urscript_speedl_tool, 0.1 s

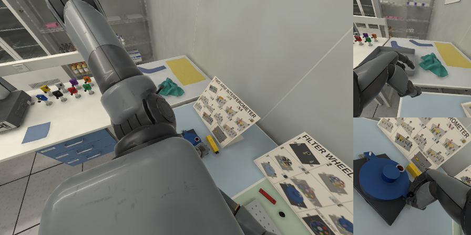R 131 701 262, -1 100 -1, 78 1 63, 15, tips 17 30 123, 25 63 124, 6 61 124, -14 43 57. L -111 535 584, 46 76 45, 69 1 -72, 37, tips 17 -9 124, 27 -83 125, 6 -44 75, -13 -40 66. Base. Head 66 53. Camera 760, 0 79 61, 100 0 0

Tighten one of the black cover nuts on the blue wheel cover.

speedl(in_tool([0.003, 0.004, 0.002, 0.00, 0.00, -0.05]), a=5) # right
rq_move(208) # right
set_thumb([0.000, 0.000, 0.000]) # right
set_index([0.001, 0.023, -0.001]) # right
set_middle([0.000, 0.019, 0.002]) # right
set_ring([0.000, 0.000, 0.000]) # right
speedl(in_tool([0.000, 0.000, 0.000, 0.00, 0.00, 0.00]), a=5) # left
rq_move(155) # left
set_thumb([0.000, 0.000, 0.000]) # left
set_index([0.000, 0.000, 0.000]) # left
set_middle([0.000, 0.000, 0.000]) # left
set_ring([0.000, 0.000, 0.000]) # left
set_base([0.000, 0.000, 0.00])
set_head([0.00, 0.00])
